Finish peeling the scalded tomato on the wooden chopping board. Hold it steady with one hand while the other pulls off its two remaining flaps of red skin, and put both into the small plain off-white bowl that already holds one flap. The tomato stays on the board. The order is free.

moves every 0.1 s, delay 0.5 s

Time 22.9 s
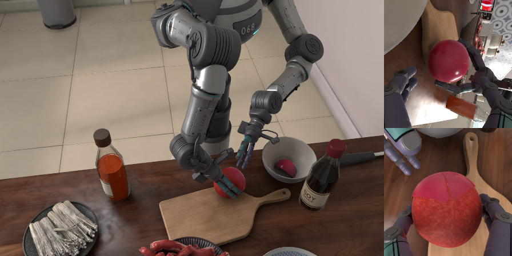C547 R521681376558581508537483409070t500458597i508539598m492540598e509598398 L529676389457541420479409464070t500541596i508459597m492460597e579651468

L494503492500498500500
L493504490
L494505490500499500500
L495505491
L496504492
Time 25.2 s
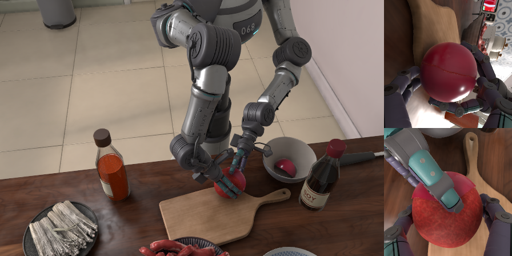C547 R521681376558581508537483409070t500459597i508540598m492540598e509598398 L524680381459541419480409464064t500539596i508464597m492465597e569650463

L503497506
L504496508t500496500m500504500
L505495509
L504494509
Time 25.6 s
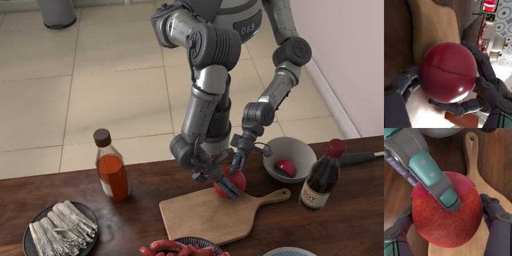C547 R521681376558581508537483409070t500459597i508539598m492540598e509598398 L524680381459541419480409464061t500537596i508465596m492465597e570650463

L503495508t500495500i500503500
L503497505
L501498503
hold
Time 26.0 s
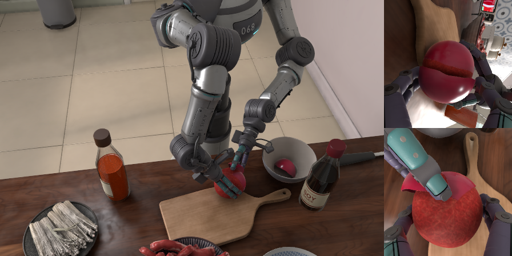C547 R521681376558581508537483409070t500459597i508540598m492540598e509598398 L525679384459541419480409464059t500537596i508467596m492466596e573651465

hold
hold
L501498501
L502495503
